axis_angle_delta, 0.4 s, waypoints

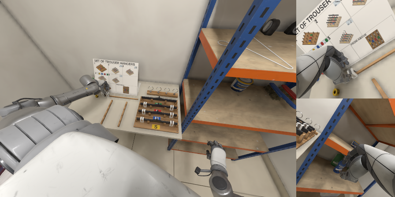R 447 -186 922, 49 5 -87, 87 7 49, 26, tips 15 30 134, 25 71 135, 6 72 136, -11 72 131. L 437 705 926, 1 0 -100, -91 -42 -1, 31, tips 15 -27 134, 26 -75 135, 7 -74 135, -11 -43 71. Base. Head 33 51. Camera 117 43 1594, 53 34 -78, 55 -84 0

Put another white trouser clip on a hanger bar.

right position: 0.0 0.0 0.0; gripper: 2.6; thumb: 0.0 0.0 0.0
left position: 0.0 0.0 -3.2; rotation: -0.57 0.82 -0.02 0.6; gripper: 3.2; thumb: 0.0 0.0 0.0; index: 0.0 -0.1 0.0; middle: 0.0 0.0 0.0; ring: 0.0 0.0 -0.1
base: 0.0 0.0 0.0
